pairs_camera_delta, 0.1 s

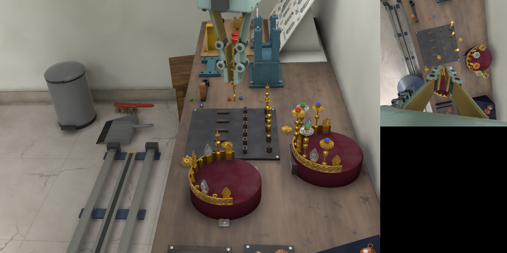R 100 -125 1007, 10 81 58, 89 19 -41, 10. Camera 730, -8 -82 -57

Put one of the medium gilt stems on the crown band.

position x=-40 y=+20 z=-32 rotation rx=-0.3 ry=+5.1 rz=+4.9 grip=-10
